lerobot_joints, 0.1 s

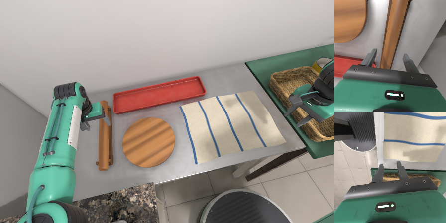R joints 112 47 -102 135 -77 83 -7, 388 -166 961, 0 -1 -100, 100 6 0, 38. L joints 93 52 -98 61 94 -86 1, 703 517 890, 0 0 -100, 14 99 0, 78. Torso joints 549. Camera 274 323 1477, 53 -15 -84, -37 -93 -7
{"right_j1.pos": 111.7, "right_j2.pos": 47.4, "right_j3.pos": -101.5, "right_j4.pos": 135.4, "right_j5.pos": -76.6, "right_j6.pos": 83.3, "right_j7.pos": -7.5, "right_grip.pos": 35, "left_j1.pos": 93.4, "left_j2.pos": 52.2, "left_j3.pos": -97.7, "left_j4.pos": 61.4, "left_j5.pos": 94.0, "left_j6.pos": -86.5, "left_j7.pos": 1.2, "left_grip.pos": 71, "t1.pos": 549.4}

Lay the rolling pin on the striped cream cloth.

{"right_j1.pos": 110.6, "right_j2.pos": 48.0, "right_j3.pos": -103.0, "right_j4.pos": 137.9, "right_j5.pos": -79.0, "right_j6.pos": 82.0, "right_j7.pos": 3.4, "right_grip.pos": 29, "left_j1.pos": 93.3, "left_j2.pos": 52.1, "left_j3.pos": -97.7, "left_j4.pos": 61.4, "left_j5.pos": 94.0, "left_j6.pos": -86.5, "left_j7.pos": 1.2, "left_grip.pos": 71, "t1.pos": 549.4}
